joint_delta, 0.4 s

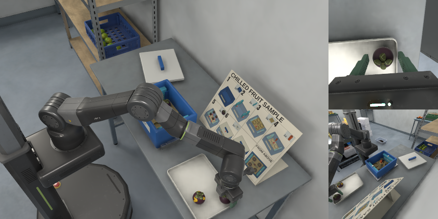R joints 55 71 35 4 70 -49, 439 -633 38, 9 -1 -100, -13 -99 0, 70. Torso joints 450. Base. Camera -70 -905 1130, 40 54 -74, 80 -60 0

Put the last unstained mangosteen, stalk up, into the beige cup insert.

R500501499500501500478 B500500500
